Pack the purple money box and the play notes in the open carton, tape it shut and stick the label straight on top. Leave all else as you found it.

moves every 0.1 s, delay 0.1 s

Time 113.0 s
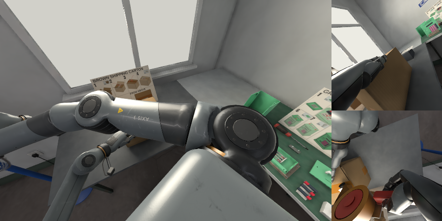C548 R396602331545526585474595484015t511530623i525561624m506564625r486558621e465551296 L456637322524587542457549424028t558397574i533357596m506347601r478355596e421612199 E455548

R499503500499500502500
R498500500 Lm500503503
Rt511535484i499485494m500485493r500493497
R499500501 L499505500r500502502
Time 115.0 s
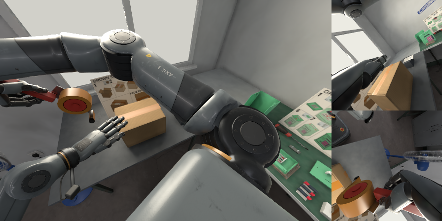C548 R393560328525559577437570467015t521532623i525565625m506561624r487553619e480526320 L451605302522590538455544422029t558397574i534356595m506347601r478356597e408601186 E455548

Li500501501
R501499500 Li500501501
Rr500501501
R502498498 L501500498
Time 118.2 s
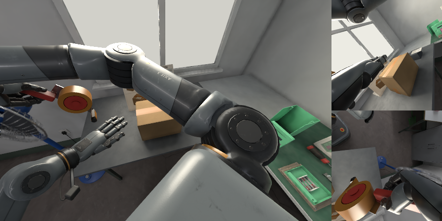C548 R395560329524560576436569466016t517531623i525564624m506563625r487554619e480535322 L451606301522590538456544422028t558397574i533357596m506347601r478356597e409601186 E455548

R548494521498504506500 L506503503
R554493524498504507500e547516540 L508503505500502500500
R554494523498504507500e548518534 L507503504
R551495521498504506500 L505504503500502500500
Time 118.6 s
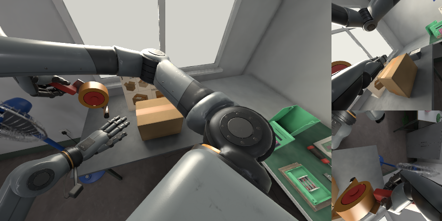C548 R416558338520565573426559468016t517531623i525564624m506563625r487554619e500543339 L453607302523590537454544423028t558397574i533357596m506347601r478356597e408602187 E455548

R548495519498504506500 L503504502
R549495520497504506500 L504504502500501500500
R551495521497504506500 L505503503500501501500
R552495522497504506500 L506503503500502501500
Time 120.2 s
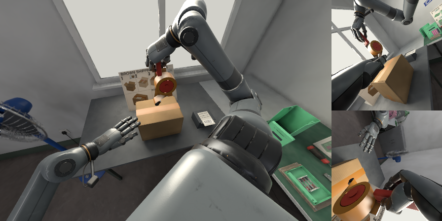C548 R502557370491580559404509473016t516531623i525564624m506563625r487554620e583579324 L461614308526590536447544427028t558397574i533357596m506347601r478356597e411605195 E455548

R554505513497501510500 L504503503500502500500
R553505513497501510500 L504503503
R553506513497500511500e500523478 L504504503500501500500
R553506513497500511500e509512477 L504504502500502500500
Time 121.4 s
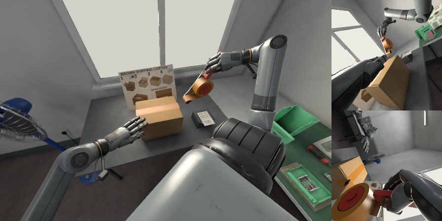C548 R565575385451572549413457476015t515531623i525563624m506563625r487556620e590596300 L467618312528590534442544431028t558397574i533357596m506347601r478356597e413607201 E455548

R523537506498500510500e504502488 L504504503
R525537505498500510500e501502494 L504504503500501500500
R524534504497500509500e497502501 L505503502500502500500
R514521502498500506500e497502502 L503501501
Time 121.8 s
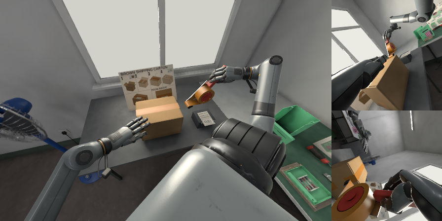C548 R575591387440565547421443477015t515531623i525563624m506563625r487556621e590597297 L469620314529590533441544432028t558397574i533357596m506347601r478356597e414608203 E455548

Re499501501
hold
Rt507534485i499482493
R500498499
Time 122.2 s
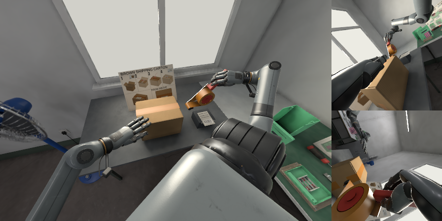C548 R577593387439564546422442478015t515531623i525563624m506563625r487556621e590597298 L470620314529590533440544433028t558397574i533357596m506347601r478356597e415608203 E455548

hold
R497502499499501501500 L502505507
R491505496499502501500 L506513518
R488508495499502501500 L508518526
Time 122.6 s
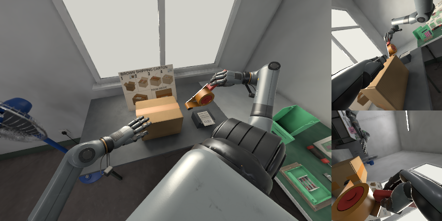C548 R575594387440565547422441479016t516531623i525563624m506563625r487556621e589599296 L471623317529590533440544433028t558397574i533357596m506347601r478356597e416608207 E455548

R487509495499502501500 L509520529500501500500
R488509495499503501500 L509520528
R488509495499503502500 L508521525
R487509494499502502500 L505522518501500500500
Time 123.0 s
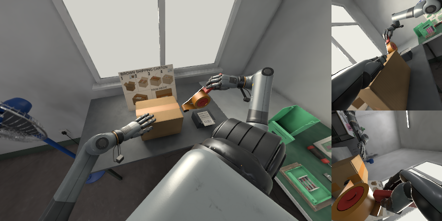C548 R569599385441565548421440484016t516531623i525563624m506563625r487556621e586604291 L475632330529590532440543433028t558397574i533357596m506347601r478356597e421609217 E455548

R487509494499502501500 L502523508
R487504495499502503500 L500518502
R486498497498501507500 L500510499i500501501
R486494501497500511500
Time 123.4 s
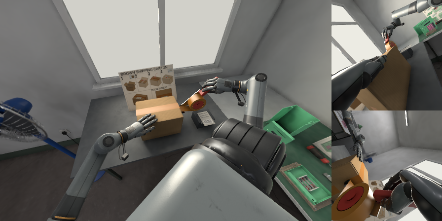C548 R563601384439563549424436487015t515530623i525562624m506563625r487556621e582608288 L475638333530589534440546434031t558397574i534355593m506345598r478354594e425611219 E455548

R485492503497499512500t509534484m500484492r500497499 L500506500i500503504m500503504r500503504
R488490501497499510500 Li499504505
R492486499498500506500t513536484i499487495r500492497 Li499505506m500504505r500504505
R496483499 Li499504505m500505506
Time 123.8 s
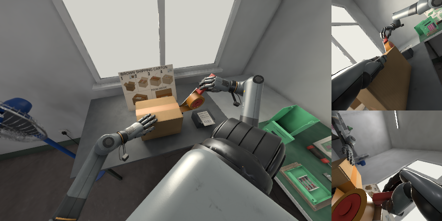C548 R559597384433557547431428489016t510527623i524556623m506562625r486559622e580609289 L475638333531588535441547434030t558397574i534355594m506345599r478354595e425611218 E455548

R497482500t516539484i500491497r500493497 L499506499i499505506
R497483500 Li499505506
R497483500 Lm500505506
R496483499500499500500 Li499506506r500504504
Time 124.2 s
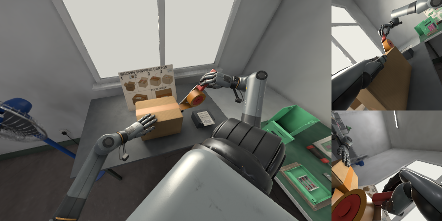C548 R559590384433558547431429489016t511527623i524557623m506562625r486558621e581608290 L475638333531588535441547434030t558397574i534356595m506346600r478355596e425612218 E455548

R495484497502499495500t517539484i500491496r500493497e509493499 Lm500505506
R494486495503500490500e511492497 Li499506506m500505505r501504504
R494486495503500487500 Li499506506m500505505
R492486495504500486500i499486494r500496498 Li499506507r501504504
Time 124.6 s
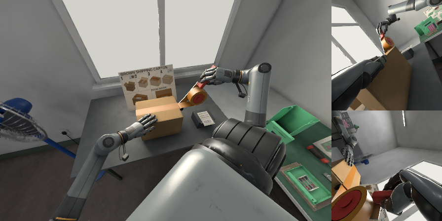C548 R558585383444566549420442486016t517530623i525562624m506563625r487556621e586604290 L475637333531588535441547434029t558397574i533357595m506347601r478356596e425612218 E455548

R489486495504500485500 Li499506507
R484484494504500484500t508534484i499481492r500498499 Lr501504505
R478481494504500484500
R474479493504500484500t505532486 Lm500505506r501505505
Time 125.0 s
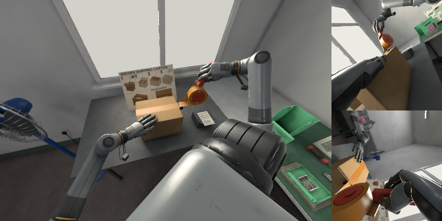C548 R552578380462575553408465483015t522532623i525565625m506563625r487555620e591599291 L475637333531588535441547435029t558397574i533357596m506347601r478356597e425611218 E455548

R473479493504500485500 Lr501504505
R472480493504501485500 L499508499
R469480493504501484500t502532486i498478492 Li499506507
R475484494503500488500 Lm500505505r501504504
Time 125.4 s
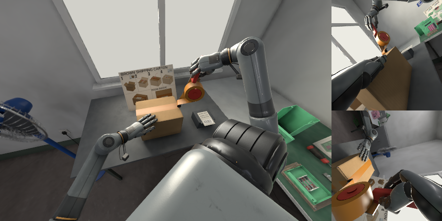C548 R540570378482579558402490482014t524531623i525565625m506560624r487554620e596590296 L476637333531588535441547435028t558397574i533357596m506347601r478356597e426612218 E455548

R488493497501500494500t498533485m500488494
R498498500500500499500
Li499506506
hold
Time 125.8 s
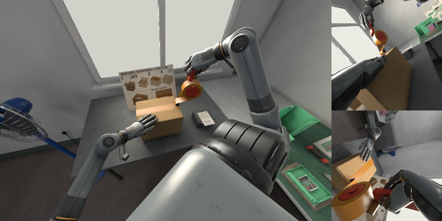C548 R538568377486580559402496482015t522531623i525564625m506561624r487554620e597588298 L476637333531588535441547435028t558397574i533357597m506347602r478356597e425612218 E455548

hold
Rt499533485i499480492 Li499506506
R498500502500500499500 L498508498r500503503
R497500502
hold
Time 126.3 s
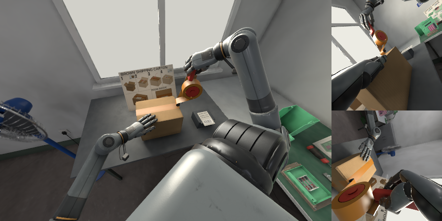C548 R537568377486580559402496482015t520531623i525564624m506561624r487554620e597588299 L475637333531588535441547435028t558397574i533357596m506347601r478356597e425611218 E455548

hold
hold
R492497498501494497500
R485496497501489495500 Li499506507
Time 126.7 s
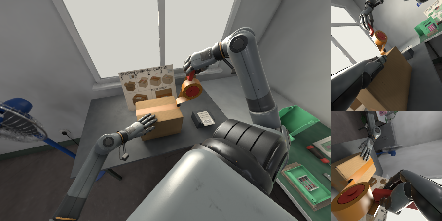C548 R536568377485579559402498479015t520531623i525563624m506561624r487554620e597587300 L475637333531588535441547434028t558397574i533357596m506347601r478356597e425611218 E455548

R483497497501489494500t499533485
R486501497500490495500
R491505498500494497500
R495507499 Li499506506
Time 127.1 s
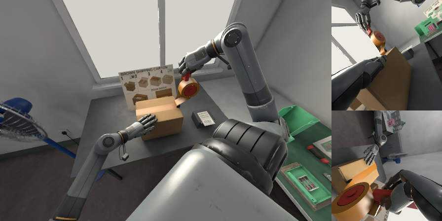C548 R530568376482580557406504465015t518530623i525563624m506562624r487554620e597583304 L476637333531588535441547435028t558397574i533357596m506347601r478356597e425611218 E455548

R498505499
hold
hold
R499503501t501534485i499482493r500498499 Li499506507
R498503501
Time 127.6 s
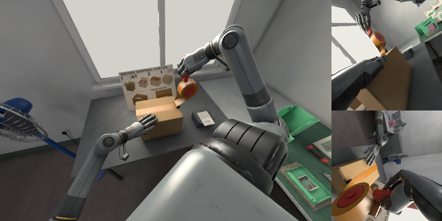C548 R529569376482580558406504465015t517530623i525562624m506561624r487554620e597584304 L476637333531588535441547434028t558397574i533357596m506347601r478356597e425611219 E455548

R491503499500500498500 Lm500504505
R482504497 Li499506506
R472504494500500498500 Li499505505r501503504
R466505493i499484494r500497499
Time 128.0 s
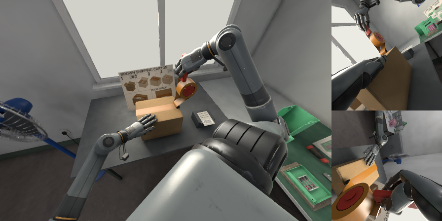C548 R524569375483580558406505466015t515529623i525561623m506562624r487554620e596582306 L475637333531588535441547434028t558397574i533357596m506347601r478356597e425611219 E455548

R464505492e500489510 Li499506506m500504504
R463505492 Li499507507m500505505
R463505493t506536485i499486495 Lm500504504r501503504
R463505493 Lm500504505
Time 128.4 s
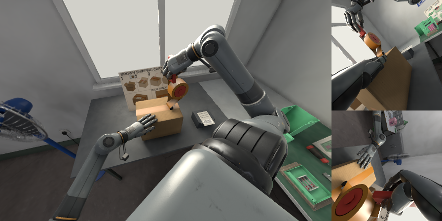C548 R509569371484580558406507466015t514529623i525560623m506562624r487554620e595577312 L475637333531588535441547434028t558397574i533357596m506347601r478356597e425611219 E455548

R463505492
R463505492 Lr501506506
R463506492t507536485r500498499 Lm500505505r501503503
R463506493 Lr501506506
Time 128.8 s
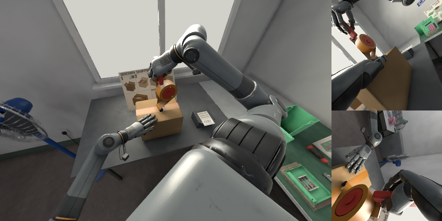C548 R493569368485580559406507466015t514529623i525560623m506562624r487554620e592569320 L475637333531588535441547434028t558397574i533358596m506347602r478356598e425611219 E455548

R463506493 Lr500503503
R463506493t508537484m500487495r500497499 Li499506507m500504504r500502502
R463506492498499500500
R464506492 Lm500504504
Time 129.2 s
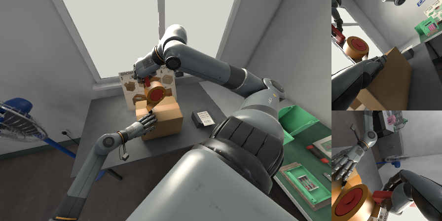C548 R477569364485579559406507466016t515529623i525560623m506562624r487554620e586555329 L475637333531588535441547434028t558397574i533357596m506347601r478356597e425611219 E455548

R468506493499499499500
R473506496500500497500
R477506498500501495500e474494518
R477506498500501493500e465522525
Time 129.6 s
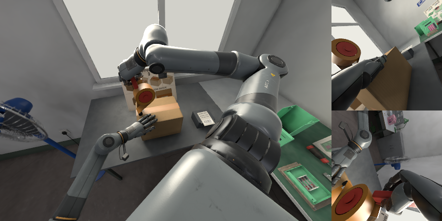C548 R465568361487579559407511466016t515529623i525560624m506562624r487554620e578543336 L475637333531588535441547434028t558397574i533357596m506347601r478356597e425611219 E455548

R475507497501500490500 Li499506506
R470508496502500487500
R466508493503500484500
R464508493504499482500t508537484r500499499
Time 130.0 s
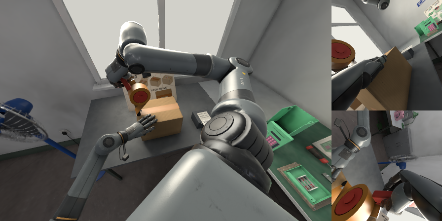C548 R454570359501579562410527467016t515529623i525560623m506562624r487554620e554552347 L475638333531588535441547434028t558397574i533357596m506347601r478356597e425612219 E455548

R465508493504499482500e435498509 Li499507507
R468510493504500482500e441493503 Le497501502
R471513493504500483500r500496498e444495498
R473517494504500483500e448498494
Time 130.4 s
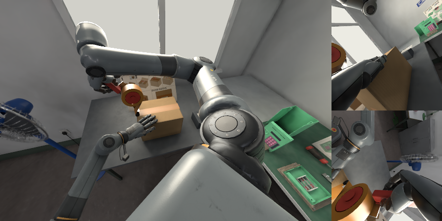C548 R440573356522572566422554469015t519530624i525563624m506561624r487554619e528550349 L476638333531588535441547435028t558397574i533357596m506347601r478356597e426611219 E455548

R473516494505500483500t501535484i499480492r500499500e450496490
R474518493505500482500e449496486 Lm500504505
R473517493505499482500m500489495r500502501e451489483
R474519494504499482500e453484479 Li499507508e497498502
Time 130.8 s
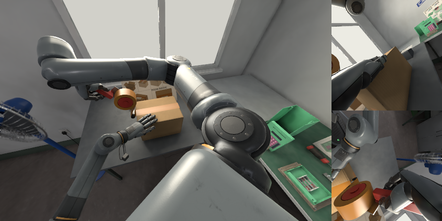C548 R429581353540559570439574473015t521530624i525564624m506560624r487552619e506547343 L476637333531588535441547435028t558397574i533357596m506347601r478356597e426612218 E455548

R475519494504500482500e452488473
R475519494505500482500t499535484
R477517495504499484500
R486510497502499490500
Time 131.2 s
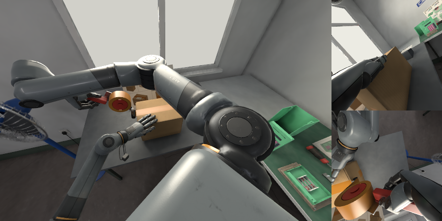C548 R419589351554542573461589478015t521530624i525564624m506560624r487553619e486546330 L476638333531588535441547435028t558397574i533357596m506347601r478356597e426612218 E455548

Li499507507
Rt498535484
hold
R500500500501500499500
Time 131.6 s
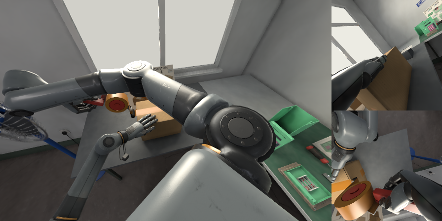C548 R417590350555539574465591478015t520530624i525564624m506561624r487553619e484546328 L475638333531588535441547435028t558397574i533357596m506347601r478356597e426612218 E455548

R499500500501500498500
R496509500501500494500
R491522499503501489500
R492525499505502485500
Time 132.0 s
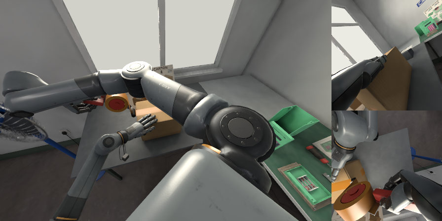C548 R416593350558535574470593480015t519530624i525563624m506561624r487553619e478549322 L475638333531588535441547435028t558397574i533357596m506347601r478356597e425612218 E455548

R497518502505501483500
R502508504504500487500
Li499507508
R504500502
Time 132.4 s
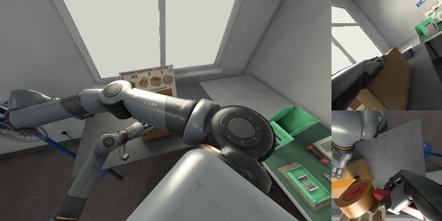C548 R415599351564519574487598486016t519529624i525563624m506560623r487553619e472554310 L476638333531588535440547435028t558397574i533357596m506347601r478356597e426611219 E455548

R504500503500500498500t498536483i499482493m500490496 L500508499
Li499507507m500505504
Li499506506
R504504502
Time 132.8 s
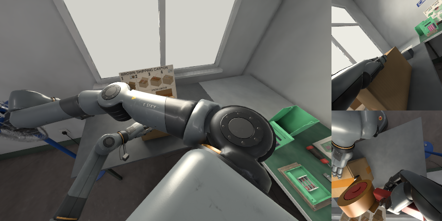C548 R415599351564520574486598486016t519530624i525563623m506560623r487553619e471554310 L476638333531588535441547435028t558397574i533357596m506347601r478356597e426612219 E455548

R504511502 Li499507507
R505517501 Lm500503504
R505518502 L499508499
R504517502
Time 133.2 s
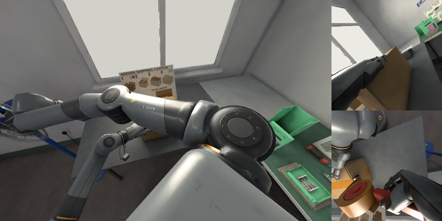C548 R415604351564520574486598486016t518529624i525563623m506561623r487553619e471557308 L476638333531588535441547435028t558397574i533357596m506347601r478356597e426612219 E455548

R504517502 Li499508508m500505506
R504513502
hold
hold
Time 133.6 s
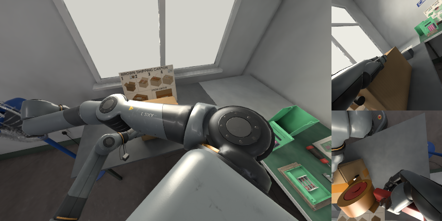C548 R415610351564520574486598486016t518529624i525563623m506561623r487553619e469560304 L476638333531588535441547435028t558397574i533357596m506347602r478356597e426612219 E455548

Rt497536483i499482494m500490497 L499509499
hold
R500494501499500502500 L499499496r501503502
R495484498498500508500 L500484492i499507508
